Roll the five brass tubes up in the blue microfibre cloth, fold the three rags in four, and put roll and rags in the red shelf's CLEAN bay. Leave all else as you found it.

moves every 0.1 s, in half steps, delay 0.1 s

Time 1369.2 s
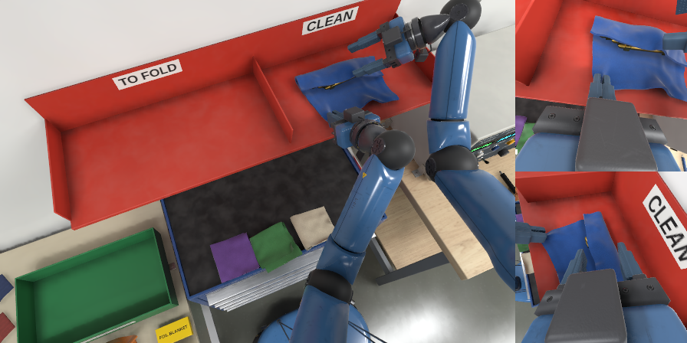C564 R560648398420560508489472595051e608658327 L546663366469558575593500538004e537677264

R521496492487526509500
R521496492485524509500
R521496492485524507500
R521496492487526507500
R521496492487526507500
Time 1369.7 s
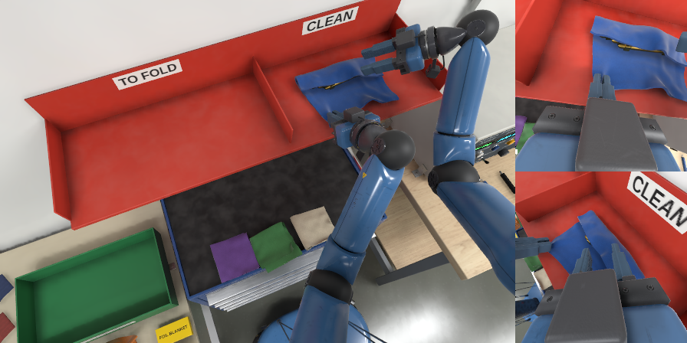C564 R566647396419556520514486598038e612665322 L546663366469558575593500538004e537677264

R521498492487524507500
R521500490489526507500
R521500488491526507500
R519504486494528505500
R519506484498530502500
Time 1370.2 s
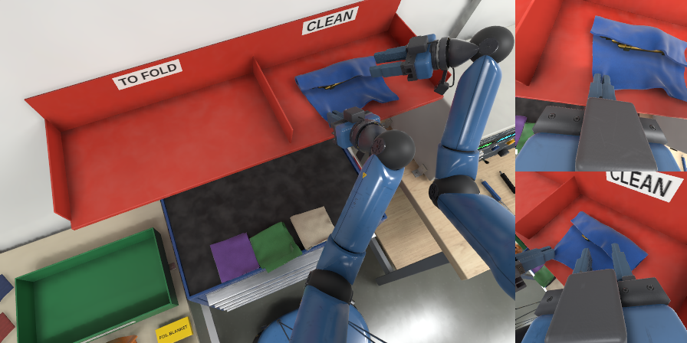C564 R572647393422553534539499592038e614672317 L546663366469558575593500538004e537677264

R517508482500530500500
R517508482500530500500
R517508482500528500500
R517508482500528500500
R517510482500530500500
